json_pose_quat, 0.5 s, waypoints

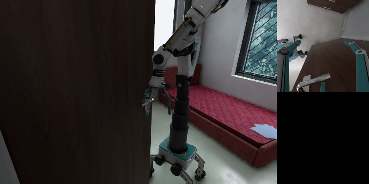R 72 -526 1002, -2 -14 -99, -69 -71 12, 175, tips 0 -95 199, 82 47 200, -84 49 199. Base. Camera 515 -1159 1404, -61 71 -35, 75 66 0
{"arm": {"position": [0.072, -0.526, 1.002], "rotation": [0.070, 0.925, -0.372, 0.018], "gripper": 0.175, "thumb": [0.000, -0.095, 0.199], "index": [0.082, 0.047, 0.200], "middle": [-0.084, 0.049, 0.199]}, "base": [0.000, 0.000, 0.000]}

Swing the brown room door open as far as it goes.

{"arm": {"position": [0.214, -0.542, 0.995], "rotation": [0.103, 0.946, -0.307, -0.013], "gripper": 0.174, "thumb": [0.000, -0.095, 0.200], "index": [0.082, 0.048, 0.199], "middle": [-0.081, 0.046, 0.200]}}
